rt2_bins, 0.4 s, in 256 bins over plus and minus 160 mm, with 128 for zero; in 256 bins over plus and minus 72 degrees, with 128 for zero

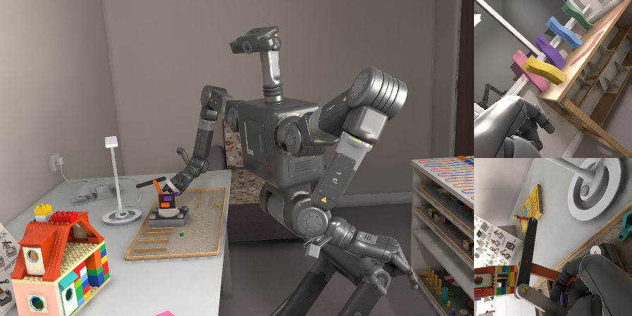R 267 -436 149, 41 91 8, 75 -28 -59, 4, tips 19 33 107, 20 58 108, 6 45 63, -10 43 56, -22 42 51. L 46 622 170, -37 25 -89, 52 -74 -42, 35, tips 15 -12 124, 15 -81 125, 7 -44 74, -10 -41 66, -22 -39 60. Base. Camera 665 1323 696, -35 -90 -24, -92 38 -7

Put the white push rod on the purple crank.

0 130 131 128 131 126 126 255 128 128 128 128 128 128 128 128 128 128 128 128 128 128 128 128 128 128 128 128 128 161 128 128 128 128 128 128 128 128 128 128 128 128 128 128 128 128 128 128
